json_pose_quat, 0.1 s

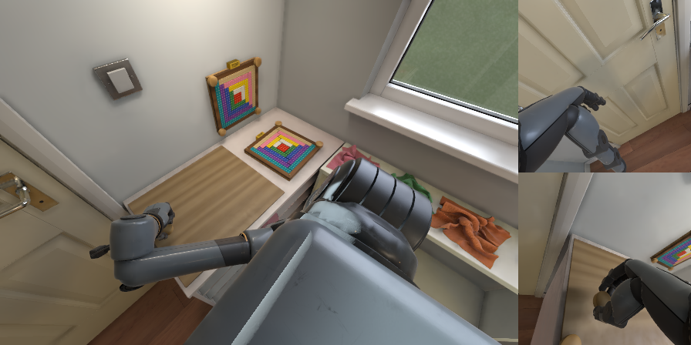R 475 -57 76, -1 -1 -100, 83 -56 0, 28, tips 17 24 123, 25 67 124, 6 69 124, -13 40 59. L 495 472 236, 0 0 -100, -100 0 0, 96, tips 17 13 122, 29 -106 123, 6 -107 125, -18 -107 121. Base. Head -50 51. Camera 99 -57 640, 40 -49 -78, -77 -64 0
{"right": {"position": [0.475, -0.057, 0.076], "rotation": [0.001, 0.884, 0.467, -0.004], "gripper": 0.028, "thumb": [0.017, 0.024, 0.123], "index": [0.025, 0.067, 0.124], "middle": [0.006, 0.069, 0.124], "ring": [-0.013, 0.040, 0.059]}, "left": {"position": [0.495, 0.472, 0.236], "rotation": [0.001, 0.707, -0.707, 0.000], "gripper": 0.096, "thumb": [0.017, 0.013, 0.122], "index": [0.029, -0.106, 0.123], "middle": [0.006, -0.107, 0.125], "ring": [-0.018, -0.107, 0.121]}, "base": [0.000, 0.000, 0.000], "head": [-0.878, 0.888]}

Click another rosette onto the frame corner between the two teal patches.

{"right": {"position": [0.466, -0.111, 0.085], "rotation": [0.001, 0.888, 0.461, -0.004], "gripper": 0.013, "thumb": [0.019, 0.043, 0.119], "index": [0.024, 0.058, 0.122], "middle": [0.006, 0.059, 0.122], "ring": [-0.013, 0.041, 0.058]}, "left": {"rotation": [0.000, 0.707, -0.707, 0.000]}, "head": [-0.876, 0.888]}
